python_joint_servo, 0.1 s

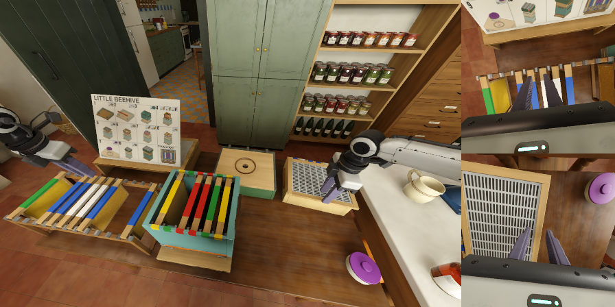R joints 82 62 -100 95 84 -73 -41, 463 -360 133, 1 0 -100, -97 26 -1, 38. L joints 107 74 -118 81 -83 67 -3, 500 518 220, 21 -3 -98, -15 -99 0, 27. Torso joints 381. Base. Camera 152 0 654, 72 0 -70, 0 -100 0
right.servo_j([1.435, 1.074, -1.747, 1.652, 1.473, -1.278, -0.709])
right.gripper.move(0.038)
left.servo_j([1.869, 1.293, -2.063, 1.417, -1.442, 1.168, -0.057])
left.gripper.move(0.027)
torso.move(0.381)
base.move(0.000, 0.000, 0.000)

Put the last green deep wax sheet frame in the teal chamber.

right.servo_j([1.439, 1.075, -1.746, 1.654, 1.475, -1.283, -0.709])
left.servo_j([1.871, 1.326, -2.092, 1.298, -1.392, 1.159, -0.219])
torso.move(0.378)
